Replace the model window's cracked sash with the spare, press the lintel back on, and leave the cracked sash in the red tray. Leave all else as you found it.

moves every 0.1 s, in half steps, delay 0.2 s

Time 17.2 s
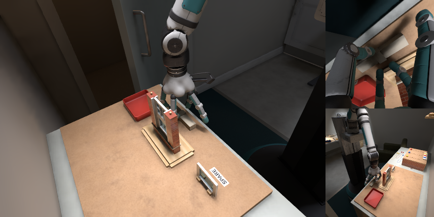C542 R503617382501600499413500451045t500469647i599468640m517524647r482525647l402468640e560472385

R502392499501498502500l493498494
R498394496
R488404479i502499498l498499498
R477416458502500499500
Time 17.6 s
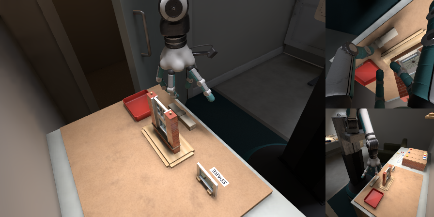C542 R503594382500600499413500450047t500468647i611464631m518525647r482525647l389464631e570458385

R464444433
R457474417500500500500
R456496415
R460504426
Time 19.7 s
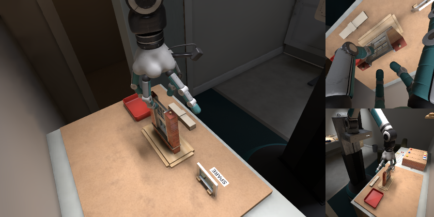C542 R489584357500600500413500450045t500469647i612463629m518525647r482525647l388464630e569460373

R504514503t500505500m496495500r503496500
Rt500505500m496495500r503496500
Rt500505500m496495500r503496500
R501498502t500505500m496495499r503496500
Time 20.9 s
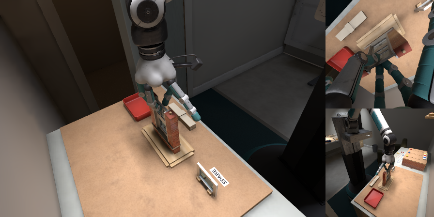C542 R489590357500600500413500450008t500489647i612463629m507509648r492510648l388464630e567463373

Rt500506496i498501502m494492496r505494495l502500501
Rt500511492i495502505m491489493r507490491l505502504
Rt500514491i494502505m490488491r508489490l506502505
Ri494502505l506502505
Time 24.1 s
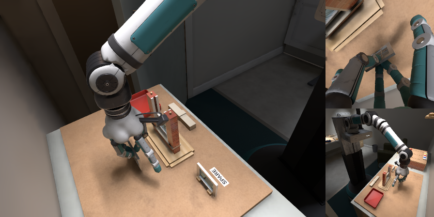C542 R466612337500600500413500450003t500490646i589471645m506507647r493507647l411471645e553500362

R502516504495500498500
R502510504
hold
hold
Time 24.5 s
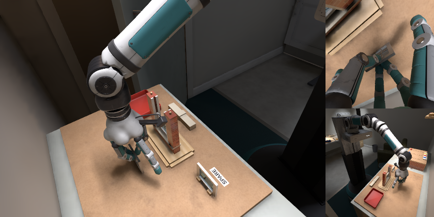C542 R466616337503600495414500449003t500491646i589471645m506507647r494507647l411471645e552504363

Rt500510494m495491495r505493495
Rt500503498m498497498r502498498
Rt500499500m500501500r500501500
hold
Rm500500499r499500500
Rt500499499m501500499r500500499
Rt500497499m502502499r499502499
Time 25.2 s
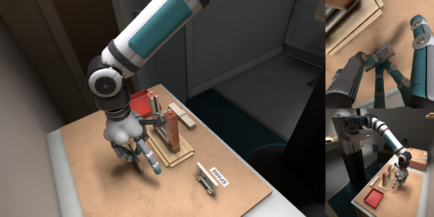C542 R466616337502600495414499449007t500489647i589471645m507509647r492509647l411471645e552505364

Rt500493500i508497496m505507500r497505500l492497496
Rt500490500i513496492m506509500r495508500l487496492
Rt500493500i513496492m504507500l487496492
Rt500497500i513496491l487496491
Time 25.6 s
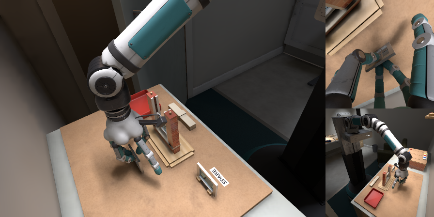C542 R466616337503600495414500449015t500483646i593469644m510512646r491512647l407470643e552505364

Ri511496491
R503494501i508497493l493498494
R503482501i505498495l494498495
R501464502
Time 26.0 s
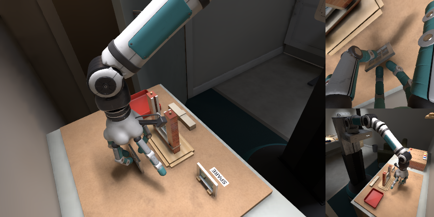C542 R466616337503600495414499449027t500478646i608464633m513517646r487517647l393465634e552505364

R501436502
R504414503502500499500i501500499
R504396503504500500500
R505392504505500502500
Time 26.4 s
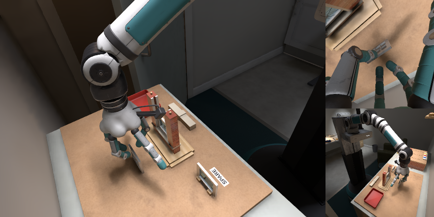C542 R466606337502600495414499449027t500478646i612463629m513518646r487517647l387463629e553499364

R519398517506500503500
R539414533506500503500
R559444554
R574478569
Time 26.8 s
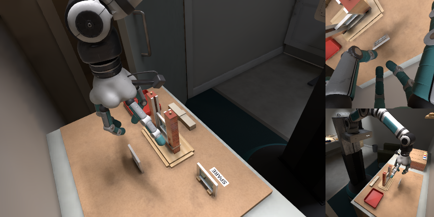C542 R469584339500600499414500449027t500478646i613463629m513518646r487517647l387463629e558482364

R575514571
R569540563
R546566543
R524576523
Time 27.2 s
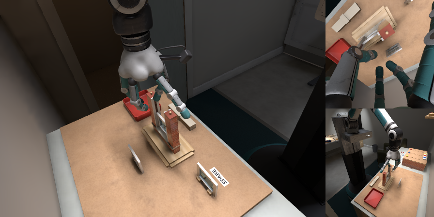C542 R484582353500600500414500450027t500479646i613463629m513518646r487517647l387463629e567464371

R510566510
R505544504
R504520503
hold
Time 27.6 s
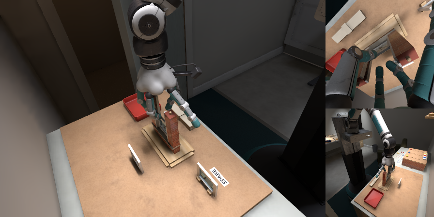C542 R489597357500600500414500449027t500479646i613463629m513518646r487517647l387463629e565466372

hold
hold
R500510500t500501500m499499500r501499500
R500524500t500504500m497496500r503496500
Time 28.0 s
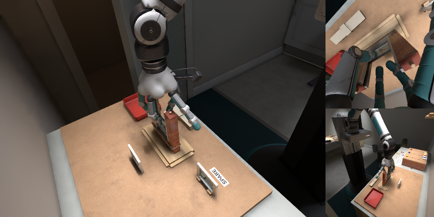C542 R489598357500600500414500450027t500479646i613463629m513518646r487517647l387463629e564468372

R501530502
R501526502t500504500m497496500r504496500
R501514502t500504500m497496500r504496500
Rt500504500m497496500r504496500
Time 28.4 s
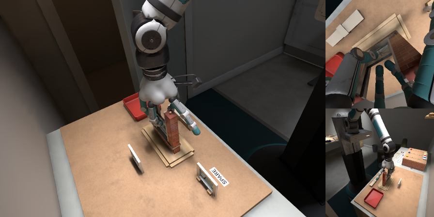C542 R489604357500600500414500450019t500482646i613463629m510514647r489514647l387463629e562471372

Rt500504501m497496500r503495500
Rt500504501m497496500r503495500
Rt500505500m497495500r504495500
Rt500506500m496495500r501499499
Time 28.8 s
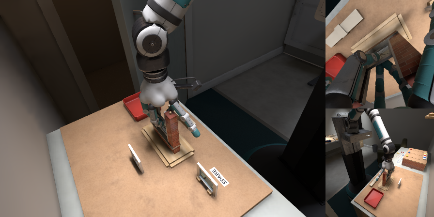C542 R489605357500600500414500450009t500487647i613463629m508510647r493510648l387463629e561472372

Rt500502499m496495500r503497498
Rt500506496i499501502m495495495r505493495l502501502
Rt500511493i497501503m493491492r508489493l506502505
Rt500514491i494502505m492489490r510487491l506502505
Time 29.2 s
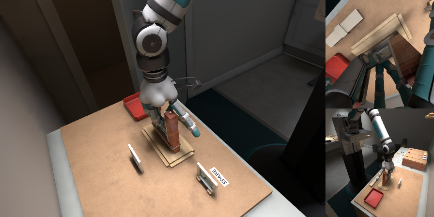C542 R489605357500600500414500450005t500490648i613463629m507508649r493509648l387463629e561472372

R504494503i494502505l506502505
R504482503i494502505m492490492r509489492l506502505
R501468502i494502505l506502505
R501452502i494502504l506502504
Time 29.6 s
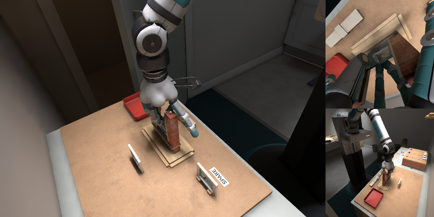C542 R489604357500600500414500450003t500491646i607465634m506508647r494507648l394466635e561472372

R501440502t500512492i494502504l506502504
R504436503i494502504l507502504
R504436503i493502504l507502504
R501436502i493502504r508488492l506502503
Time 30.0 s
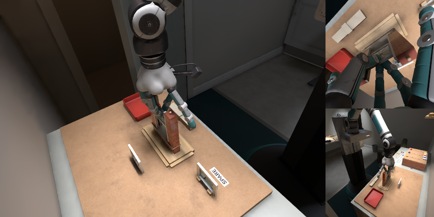C542 R488594357500600500414500450003t500491646i600468639m506508647r494507648l401468640e565466372

R501436502i494502503l505502503
R501436502i495502503l504501502
R501436502
R500436504498500501500
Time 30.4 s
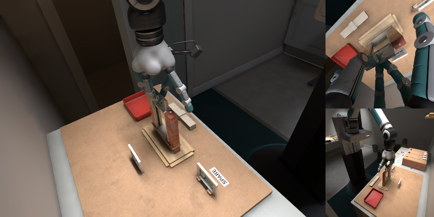C542 R489580357500600500414500450003t500490646i592470644m506507647r494507648l409470644e570459373

R499440510497500504500
R491460525492500511500
R484480541486500521500
R478494555483500527500
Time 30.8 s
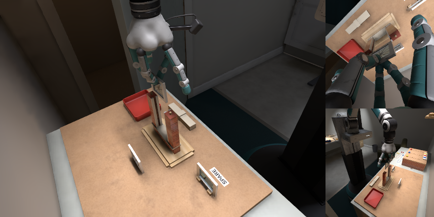C542 R488567359497600498414497449003t500490646i590471645m506507647r494507647l410471645e575453375

R475498559482500530500m493491493
R474502560482500533500
R475502559482500533500
R477504558484500529500
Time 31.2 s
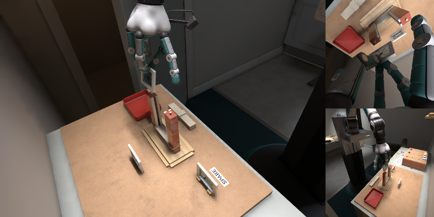C542 R482566370477596486417473451003t500490646i590471645m507507647r494507648l410471645e580448382

R477504554485500527500
R479518553486500524500
R477536554486500524500
R475556555488500520500
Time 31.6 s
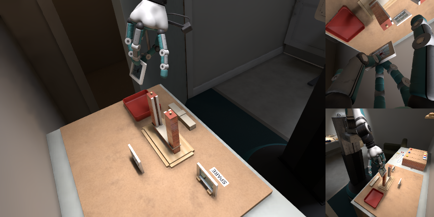C542 R476567381457587474425450456003t500490646i590471645m507507647r494507648l410471645e581447390

R476572552493500515500
R478586544496500509500
R483592536498500505500r509488491
R485592531
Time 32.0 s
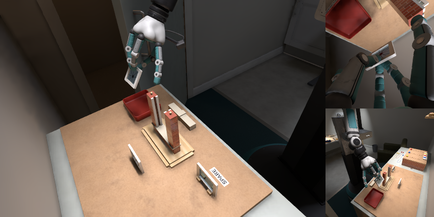C542 R470581393447579468432438461003t500490646i589471645m507507647r494507648l410471645e573456398

R487586530
R490574524
R493552517
R497532511
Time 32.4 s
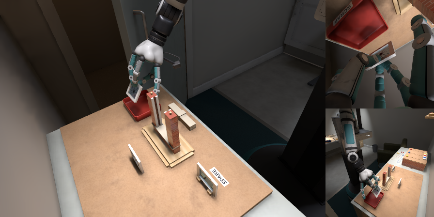C542 R466601400446578468433437461003t500490646i589471645m507507647r495507647l410471645e563471404

R500512504
hold
R502496499
hold
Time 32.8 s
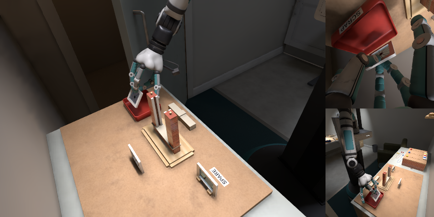C542 R465608402446578468433437461003t500490646i589471645m507507647r495507647l410471645e559478406

hold
Rt501513493m493492494r509487491
R504498498
R503498496
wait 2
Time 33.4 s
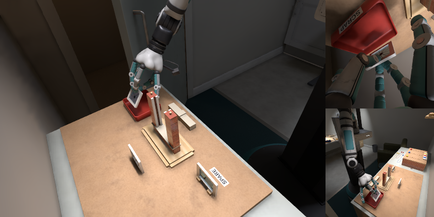C542 R465608402446578468433437461003t500490647i589471645m507507647r495507647l410471645e559478406

hold
R502506499502502504500
R502518499505504504500
R502534499506506503500
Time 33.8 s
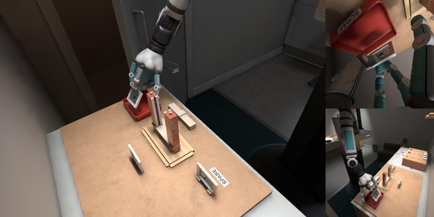C542 R465608401445578468433437461003t500490647i589471645m507507647r495507648l410471645e559478406

R502540499
R502534499503502501500t501513491m494492494r509487490
R503522501
R503508501t501513492
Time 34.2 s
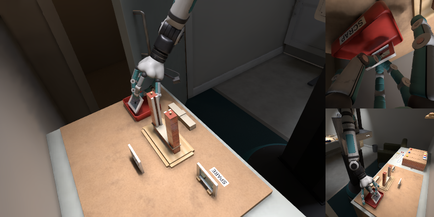C542 R465615401443578473433437461003t500490647i589471645m507507647r495507648l410471645e557482405

hold
R502498499
hold
Rt501510494m495494496r506490493
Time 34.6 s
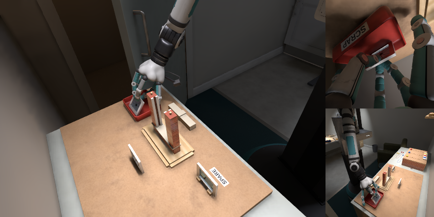C542 R465618401443578473433437461003t500490646i589471645m507507647r495507647l410471645e556484405

Rt500503498m498498499r502497498
R502498499498502501500t500499500m500501500r500501500
hold
R503498501500500500500m501501500r500500499
Rt500499499m501501499r500500499
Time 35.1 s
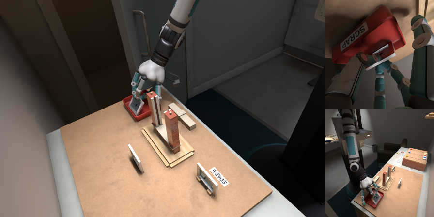C542 R465618401443577473433437462006t500488647i589471645m508508648r494508648l410471645e556484405

R503494501t500497499m502502499r499502499
R509486504t500493500i508497496m503505500r496506500l492498496
R517476507t500491500i513496492m504507500r494508500l487496492
R521466509i513496492m503507500r495507500l483495489
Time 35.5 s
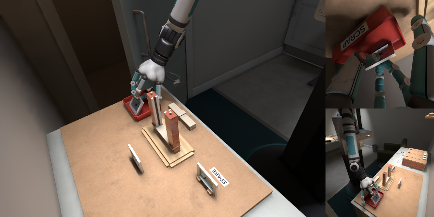C542 R465617401443577473433437461010t500486646i590471645m509510647r493509647l410471645e556484405

R521456509t500497500i511496492
R521442509i511496491l490497492
R520430507502498499500i509497493l494498494
R518428499505498493500
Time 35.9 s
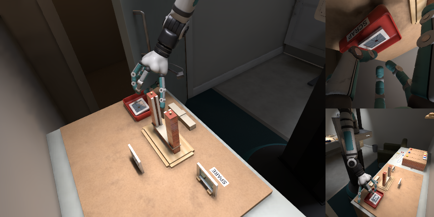C542 R469609403443577473433437461026t500478646i605466636m513517647r488517647l393465634e560477406

R516434491506500485500l497499498
R512444489508500482500i501500499
R510462490509498479500i502499498
R508474486509498479500
